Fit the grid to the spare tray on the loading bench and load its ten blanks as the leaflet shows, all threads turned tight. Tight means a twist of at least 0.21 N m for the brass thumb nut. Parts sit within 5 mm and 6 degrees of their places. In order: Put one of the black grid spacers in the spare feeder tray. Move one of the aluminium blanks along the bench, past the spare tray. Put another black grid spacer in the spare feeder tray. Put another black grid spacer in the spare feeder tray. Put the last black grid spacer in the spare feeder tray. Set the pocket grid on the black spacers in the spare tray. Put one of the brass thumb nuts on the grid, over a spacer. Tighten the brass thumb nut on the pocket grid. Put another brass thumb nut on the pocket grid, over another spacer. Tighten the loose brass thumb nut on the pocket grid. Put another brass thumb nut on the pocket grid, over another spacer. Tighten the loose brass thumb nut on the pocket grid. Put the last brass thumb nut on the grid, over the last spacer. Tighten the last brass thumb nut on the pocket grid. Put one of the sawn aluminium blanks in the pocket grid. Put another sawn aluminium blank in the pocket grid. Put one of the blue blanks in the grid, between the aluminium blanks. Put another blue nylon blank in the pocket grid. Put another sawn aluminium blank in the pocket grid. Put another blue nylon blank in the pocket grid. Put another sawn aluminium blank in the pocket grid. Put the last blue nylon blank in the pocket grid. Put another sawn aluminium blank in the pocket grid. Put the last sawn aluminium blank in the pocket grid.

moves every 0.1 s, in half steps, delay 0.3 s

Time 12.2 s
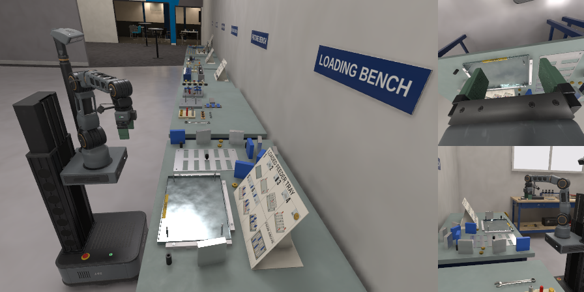C528 R399616491500600500487500599094e333575544

hold
R500496500
R500486500e500486500
R500472500e500470500
R500460500e500458500
R500450500e500456500
R500446500e500456500
R500450500e500458500
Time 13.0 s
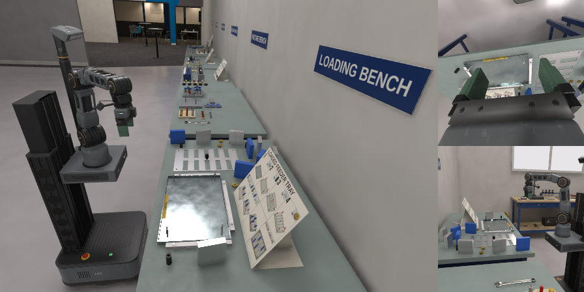C528 R399612491500600500487500599094e333572544

R500456500e500458500
R500458500e500458500
R500460500e500458500
R500460500e500458500
R500460500e500458500
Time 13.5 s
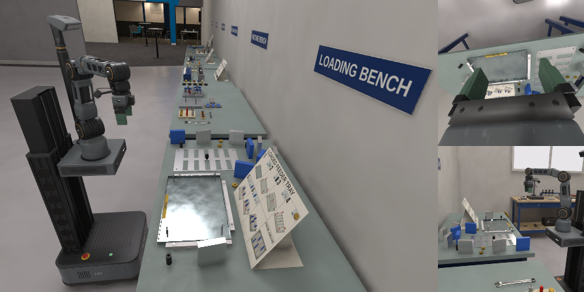C528 R399599491500600500487500599094e333561544

R500460500e500458500
R500458500e500458500
R500458500e500458500
R500466500e500458500
R500480500e500466500
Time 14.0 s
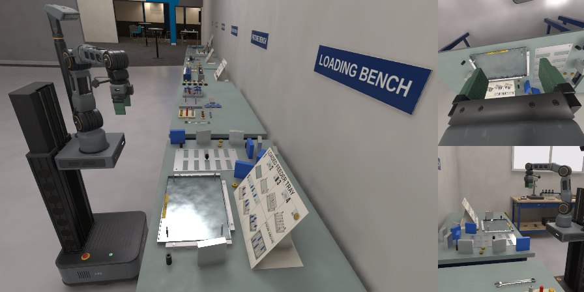C528 R399587491500600500487500599094e333547544

hold
hold
hold
hold
hold
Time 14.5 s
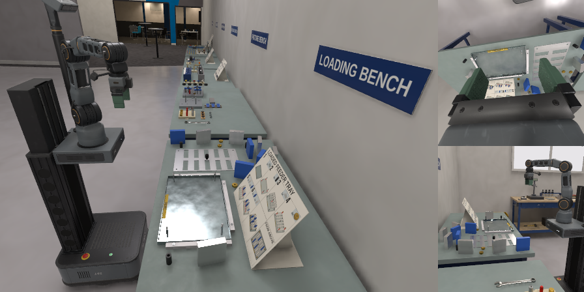C528 R399582491500600500487500599094e333540544

R522508502501500497460
R548518502501500493460
R576532501502500488460
R594540502501500487460
R606542504502500484463
R612544503502500484500
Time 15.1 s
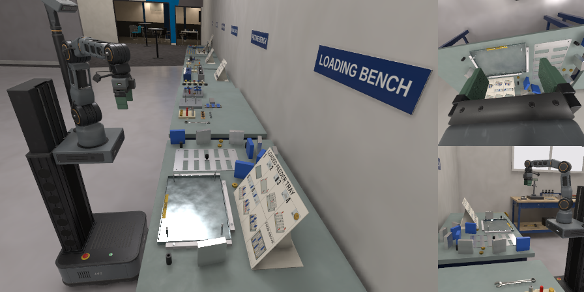C528 R404584492503600500487500599090e335541542

R614546504501500482500
R613546505501500482500
R613546505503500481500
R614546503503500481500
R609544502501500482500
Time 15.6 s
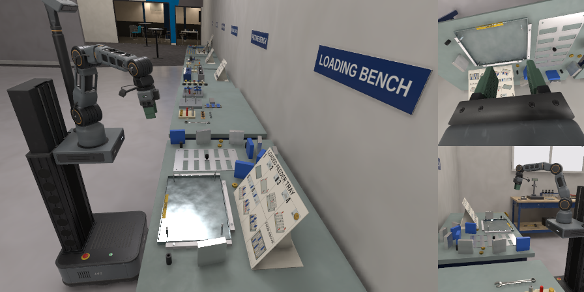C528 R431595492516599502487500599054e351545535

R598540502502500484500
R577530503501500487500
R553522502501500491500
R527510502500500494500
R511502500
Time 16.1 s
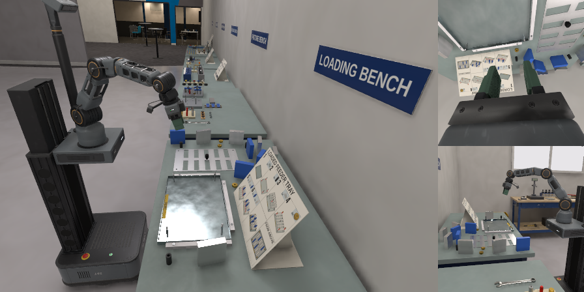C528 R460606493530595504487500599044e369556528

hold
hold
R498496520500510504500
R496490547500522511500
R495482578500534520500
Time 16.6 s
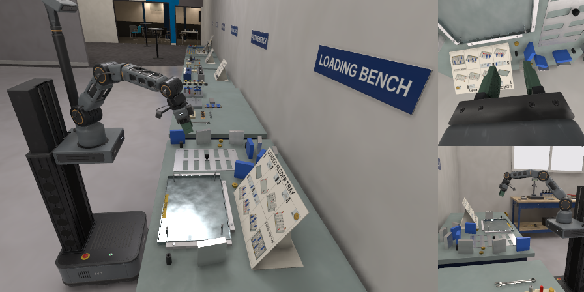C528 R467609493534594504487501599044e374560527

R494478600502546525500
R494476615503554529500
R493474624506556530500
R492474627510558530500
R493474629514558529500
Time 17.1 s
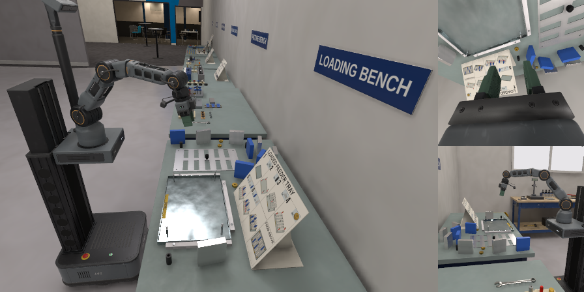C528 R466606508522598498511500599044e375559534

R494472630518558527500
R495472634520558526500
R495474634523558523500
R495474634526558520500
R495470634529560518500
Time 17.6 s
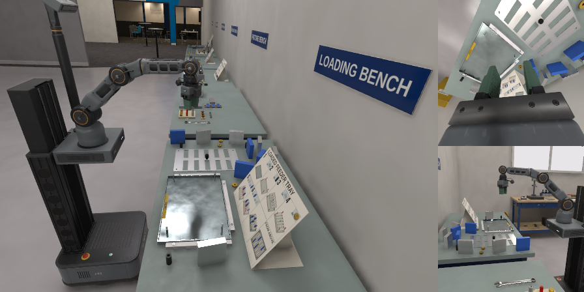C528 R465599541496600504559500580044e384565546

R498470635530558516500
R501470634531558513500
R501470634532558509500
R502470625532554504500
R502472610529548501500
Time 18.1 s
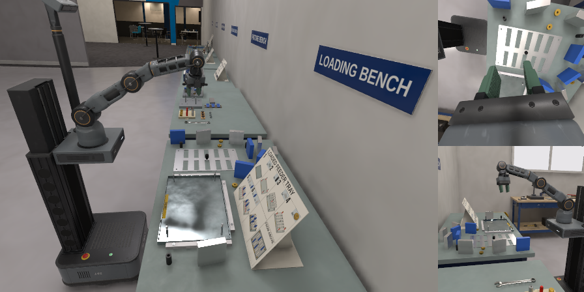C528 R464591577488594531592500539044e391575555

R504478583523538499500
R504486557517526499500
R503492529508514499500
hold
hold
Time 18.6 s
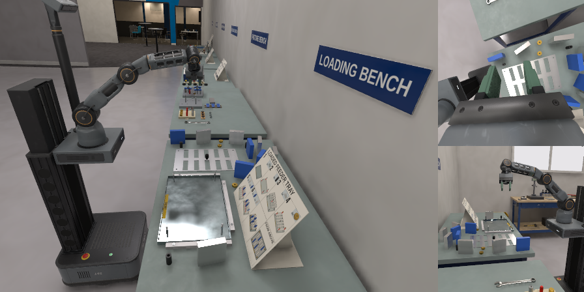C528 R464585607503583555600500494044e383566562

R501498497502500499500
hold
hold
R491526499500496500500
R482558499500492500500
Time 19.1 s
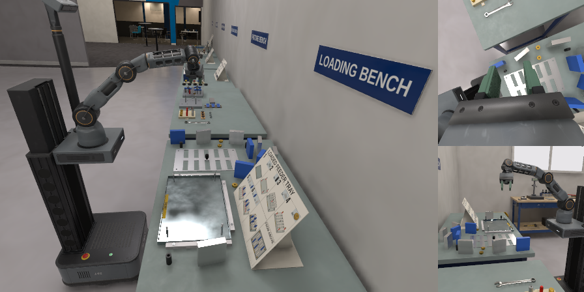C528 R465584611507581558599500488044e381564563

R473590498500490500500
R469610498500486500500
R466624497500484500500
R464626497500484500500
R462626496500484500500
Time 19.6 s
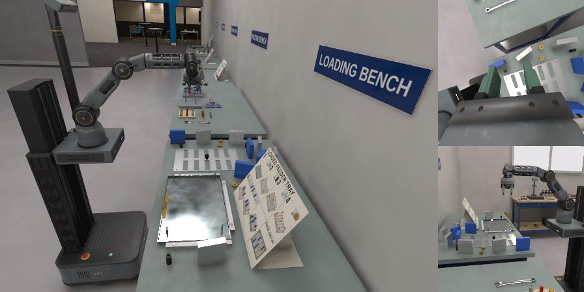C528 R461598611504581559600500494044e376559562

R462628496500484500500
R464626496498484501500
R464628496498484501500
R464626497500484500500
R464626497500484500500
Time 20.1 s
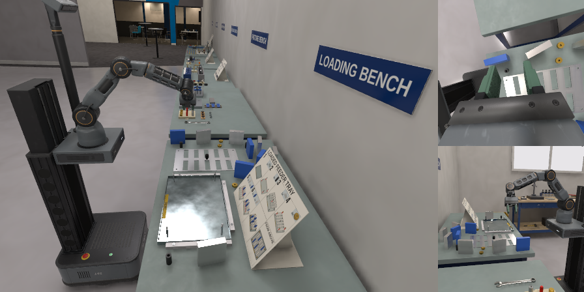C528 R452628610496580559600499507044e377560562

R466622497500484500500
R468616496500486500500
R477592497500490500500
R486566497
R496534500499498498500
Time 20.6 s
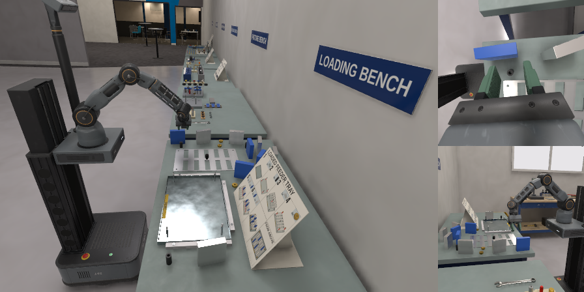C528 R443662610487581558597500522044e385569565

hold
hold
hold
hold
R499524498
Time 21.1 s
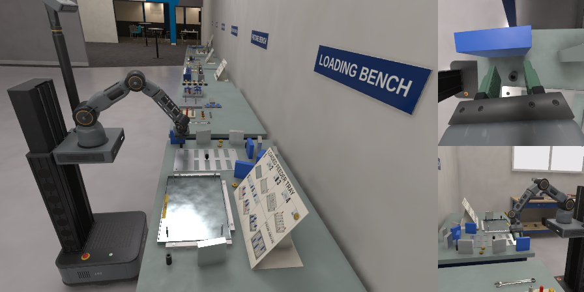C528 R440677609485581557596499527044e390576567

R499548498500500500460
R502560499501500502460
R502552499500500500460
R499532498
hold
R500500500500500500465
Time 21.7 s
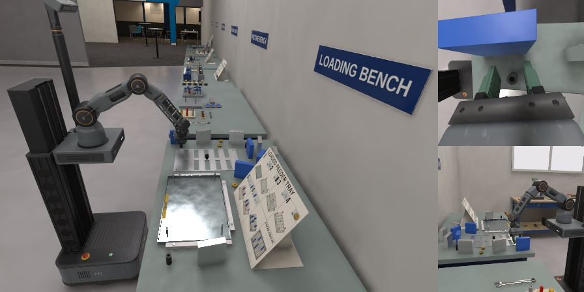C528 R440685609484581557596499527044e393582567

hold
hold
hold
hold
R500476496
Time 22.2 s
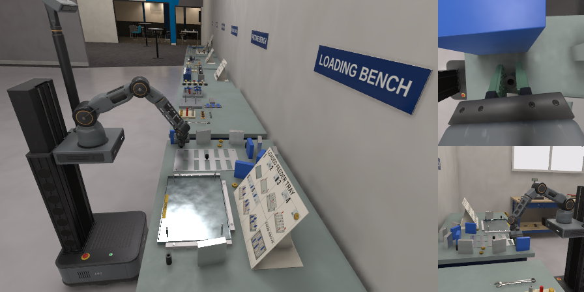C528 R440689609484581557596499527018e395585568

R501456487
R503452449
R506462411
R509468390
R508472384
R507476382
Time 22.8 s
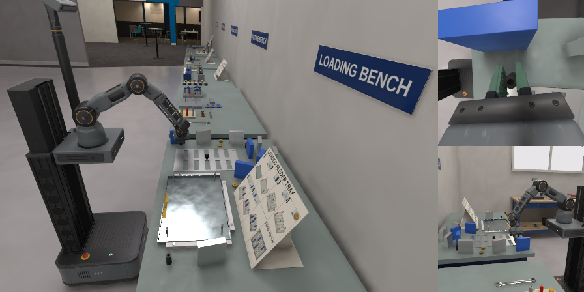C528 R440683604485581557596499527018e392579564

R508478380
R508478380
R507478382
R507478382
R509478381
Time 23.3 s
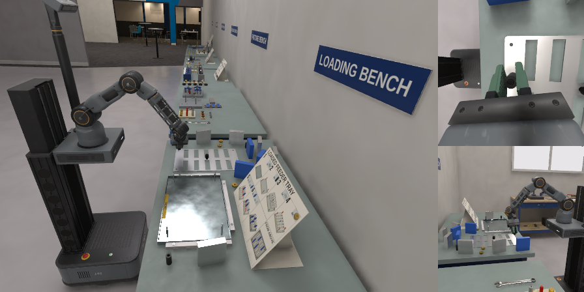C528 R442675574485581557596499527018e391574548

R508478380
R508480380
R509480381
R509482381
R509484386
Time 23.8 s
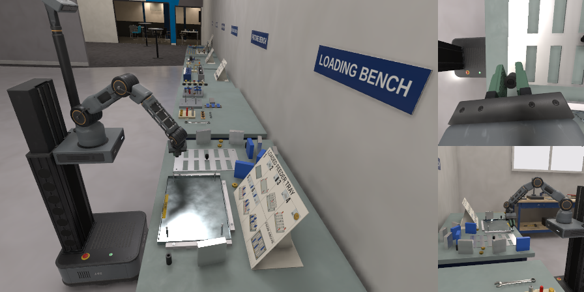C528 R444668539485581557596499527018e389575529

R507490397
R505508429
R503522464
R502518488
hold
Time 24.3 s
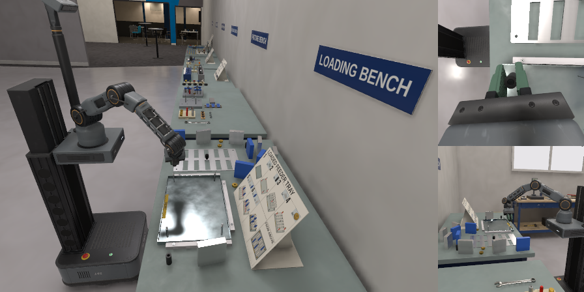C528 R445664511485581557596499527018e388582518

R500502500
hold
hold
hold
R495510513
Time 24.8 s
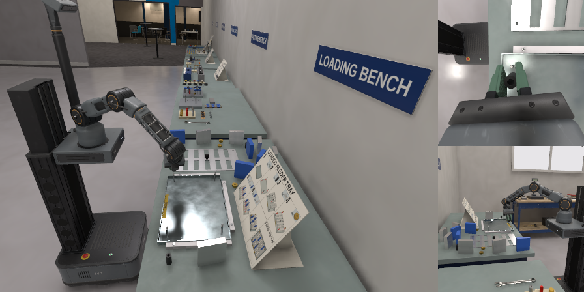C528 R445667506484581556596499527018e389586515

R490520524
R492524523
R494522518
R495524509
R499522503
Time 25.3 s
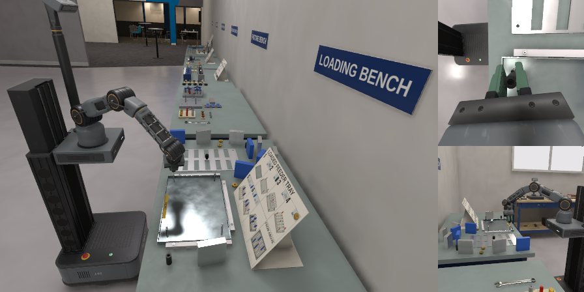C528 R444670510484581556596499527018e389585516

R500514500
hold
hold
hold
R502520499
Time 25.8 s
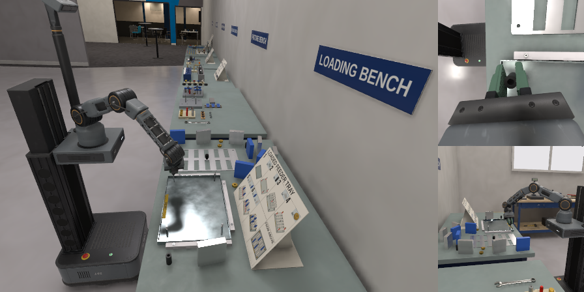C528 R444675511484581557596499527018e390587516

R500542500
R500554500
R502552499
R500540500500500500500
R502528499
hold
